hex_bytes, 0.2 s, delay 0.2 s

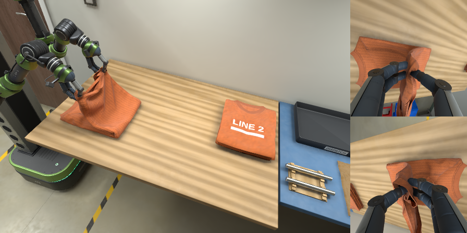R -392 645 718, 29 95 -9, -89 31 34, 0, tips 0 -6 142, 12 6 144, -12 7 145. L -337 645 922, 30 95 -8, 93 -31 -18, 0, tips 0 9 142, 12 -9 144, -12 -9 144. Base. Camera 843, 4 72 69, 100 -6 0

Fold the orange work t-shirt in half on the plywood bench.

80B8C284A84980E7FAFF18008008008008008008008008008197468487AD7F4801FFF800800800800800800800800800800800800
